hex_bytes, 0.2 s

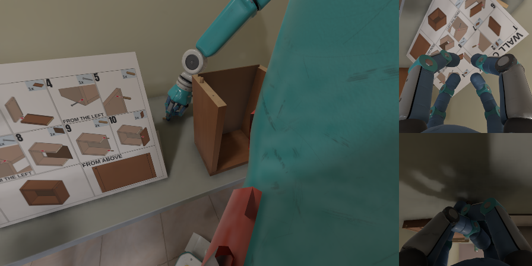R -109 344 437, -45 88 -14, -38 -33 -87, 0, tips 0 24 83, -12 0 99, 0 15 127, -6 0 123. L -379 13 -6, -11 82 57, -98 0 -18, 23, tips 0 18 123, 18 0 123, 0 -18 123, -18 0 123. Base. Head -60 45. Camera 354, 0 71 71, 100 0 0

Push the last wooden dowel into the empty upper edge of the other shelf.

84A7B67C8800800800FEE8008008008008008008008008008098007F2800800800800800800D06800800800800800800800800800800800800800800800800800
